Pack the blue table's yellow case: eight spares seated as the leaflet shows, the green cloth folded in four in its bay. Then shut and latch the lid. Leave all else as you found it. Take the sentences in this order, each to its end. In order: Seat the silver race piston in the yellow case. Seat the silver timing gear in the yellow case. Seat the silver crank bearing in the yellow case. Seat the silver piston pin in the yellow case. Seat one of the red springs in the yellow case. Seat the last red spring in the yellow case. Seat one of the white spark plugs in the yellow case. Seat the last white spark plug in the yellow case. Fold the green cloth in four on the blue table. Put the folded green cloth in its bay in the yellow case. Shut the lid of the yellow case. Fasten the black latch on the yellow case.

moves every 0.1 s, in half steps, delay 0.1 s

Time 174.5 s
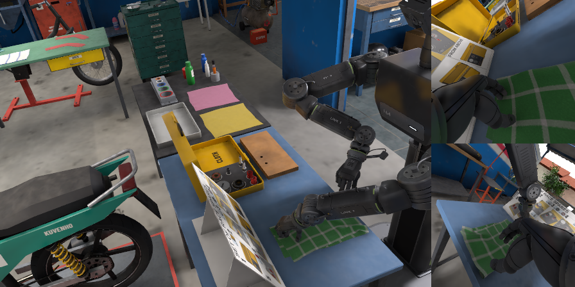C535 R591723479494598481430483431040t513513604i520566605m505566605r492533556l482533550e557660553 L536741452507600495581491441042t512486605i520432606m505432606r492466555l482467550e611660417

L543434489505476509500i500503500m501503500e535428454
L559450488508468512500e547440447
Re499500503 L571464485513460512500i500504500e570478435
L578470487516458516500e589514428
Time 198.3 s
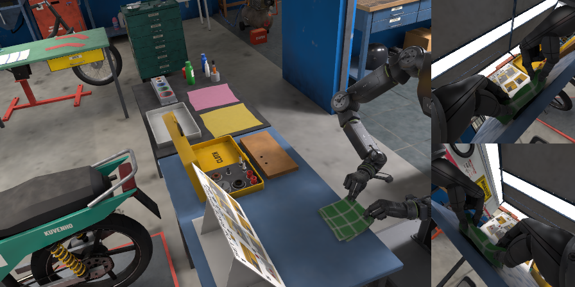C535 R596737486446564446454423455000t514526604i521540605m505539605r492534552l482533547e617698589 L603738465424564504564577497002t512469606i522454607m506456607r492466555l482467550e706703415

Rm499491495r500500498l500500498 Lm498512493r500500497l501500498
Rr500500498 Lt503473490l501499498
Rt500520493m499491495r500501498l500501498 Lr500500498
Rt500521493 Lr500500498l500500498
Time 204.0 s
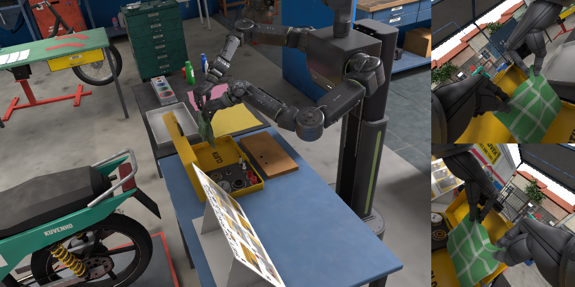C535 R463685587479594472433465434000t515526605i522539605m506538605r492536547l482535543e520637680 L471686566466594506594534494000t511466606i521454607m501455607r492464547l482465542e563668509

hold
hold
hold
hold
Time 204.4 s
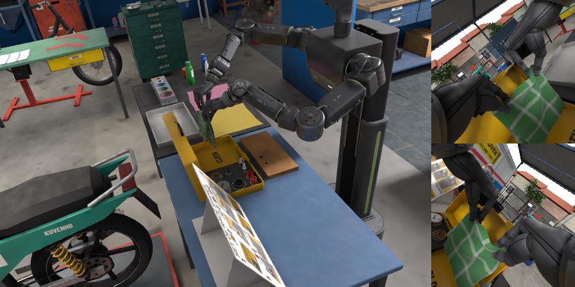C535 R464685586479594472433465434000t515526605i522539605m506538605r492536547l482535543e520637681 L471686565466594507594535494000t511466606i521454607m501455607r492464547l482465542e562668510

hold
hold
hold
R504498499 L504498499500500500500
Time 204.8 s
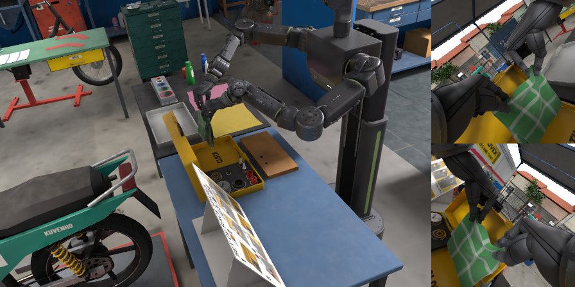C535 R463685587479594472433465434000t515526605i522539605m506538605r492536547l482535543e520637681 L471686566466594506594535494000t511466606i521454607m501455607r492464547l482465542e562668510

hold
hold
hold
hold
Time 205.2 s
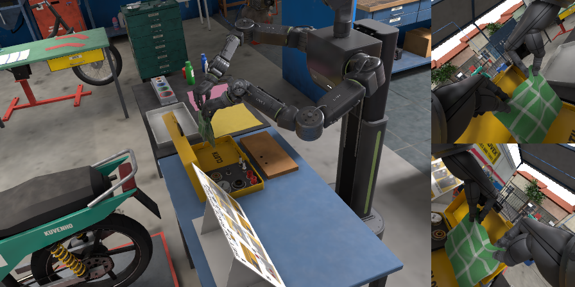C535 R463685586479594472433465434000t515526605i522539605m506538605r492536547l482535543e520637681 L471686566466594506594534493000t511466606i521454607m500455607r492464547l482465542e562668510

hold
hold
hold
hold
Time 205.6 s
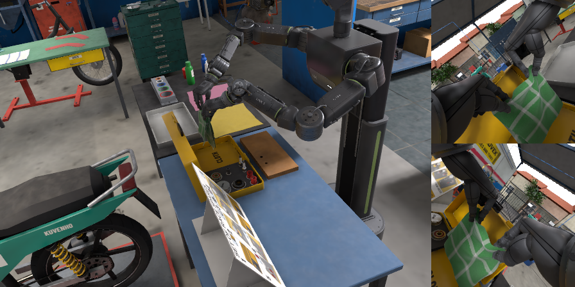C535 R463685586479594472433465434000t515526605i522539605m506538605r492536547l482535543e520637681 L471686566466594506594534493000t511466606i521454607m500455607r492464547l482465542e562668510

hold
hold
hold
hold
hold
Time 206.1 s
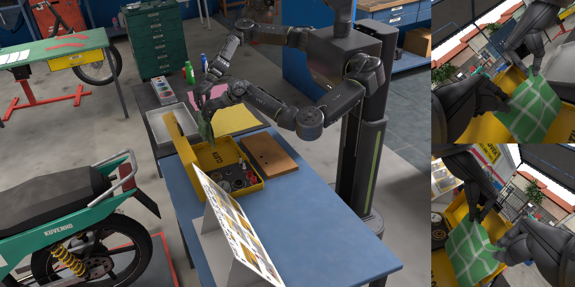C535 R463685586479594472433465434000t515526605i522539605m506538605r492536547l482535543e520637681 L471686566466594506594534493000t511466606i521454607m500455607r492464547l482465542e562668510

hold
R497514497 L494514494
R487532494502500499500 L483528489502498499500
R474556488503500497500 L471552483501498497500
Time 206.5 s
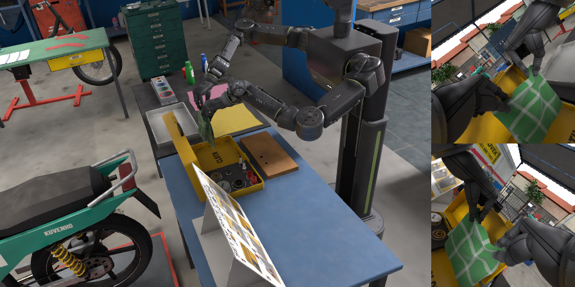C535 R463685586479594472433465434000t515526605i522539605m506538605r492536547l482535543e520637681 L471686566466594506594534493000t511466606i521454607m500455607r492464547l482465542e562668510

R463574486 L460570478502498495500
R458584483503498497500 L456580477
R458586483503498497500 L456582477501498496500
R466584487 L464580481
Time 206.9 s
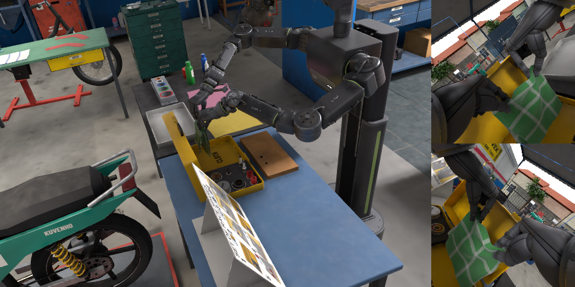C535 R456696584481594473433468433000t515526605i522539605m506538605r492536547l482535543e517642675 L464697563469595507595532494000t511466606i521454607m501455607r492464547l482465542e561671513

R478580491501500502500 L476580485500498500500
R499578498498500505500 L495576493500498506500
R519576506497502510500 L517572500498498511500e522544501
R541568513494502513500 L539564507497496516500
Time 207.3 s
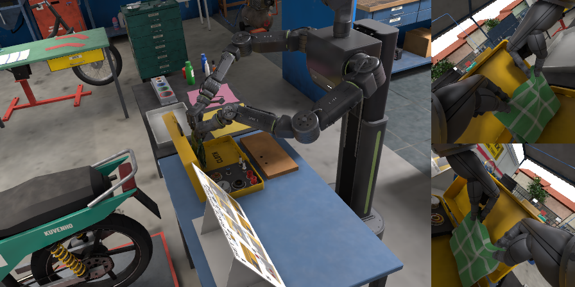C535 R453709582481594473433467433000t515526605i522539605m506538605r492536547l482535543e515649669 L460709561468595507595532494000t511466606i521453607m501455607r492464547l482465542e561676517

R555560519491502516500 L553558513496496518500
R563554522486502520500 L563556516498496524500
R564552524483502523500 L565554517497498529500
R564550524482502526500 L565554517498498530500
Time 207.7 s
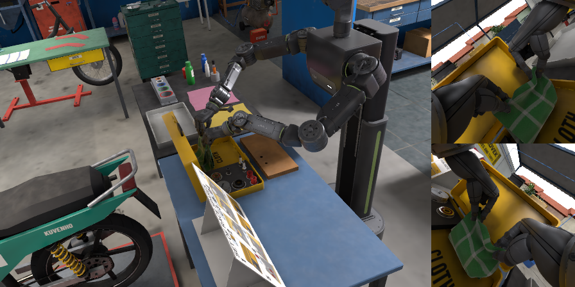C535 R462719585471590467437456436000t515526605i522539605m506538605r492536547l482535543e522670679 L469719564456590505590544495000t511466606i521454607m500455607r492464547l482465542e570688515

R562550525480504526500e579618542 L564550518499498532500
R562550525480504526500 L564550518499498532500
R564552524479502524500 L564550518499498532500
R566554523479502524500 L564552520500498530500e576570522
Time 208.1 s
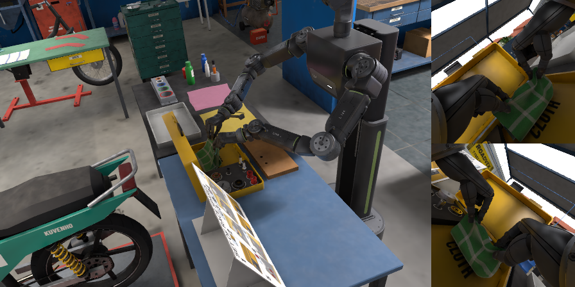C535 R469726588460582459442443442000t515526605i522539605m506538605r492536547l482535543e531684684 L477726567443582503582557496000t511466606i521453607m500455607r492464547l482465542e578698516

R564554524480500522500 L564552520502500529500
R559548522483502519500 L559548517502500525500
R548542521486502515500 L550540514501500521500
R533528516 L531524508
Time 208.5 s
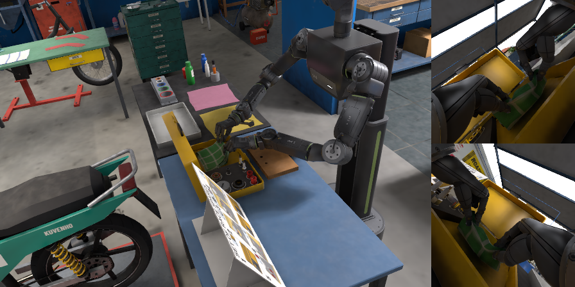C535 R478733591452572451449431448000t515526605i522539605m506538605r492536547l482535543e549702686 L486734570431572504572569496000t511466606i521453607m500455607r492464547l482465542e591709519

R519518510 L517512505
Li496515494
L502500499501500502500
hold
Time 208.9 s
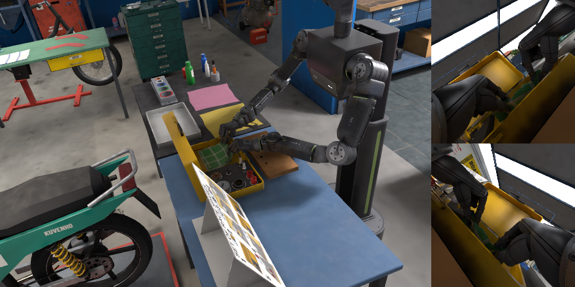C535 R481736592449570449451428451000t515526605i522539605m506538605r492536547l482535543e560709684 L489736571428570504570572496000t511466606i520453607m500455607r492464547l482465542e595712522

R503498501
hold
hold
Rt500519493i496493497m498493496l500500501 Lt504477492i497513495m504511494r500500501l500500501
Rt499511496i498500499m499502498r500500502 Lt502490496i499505497m504504496r500502502l500500502
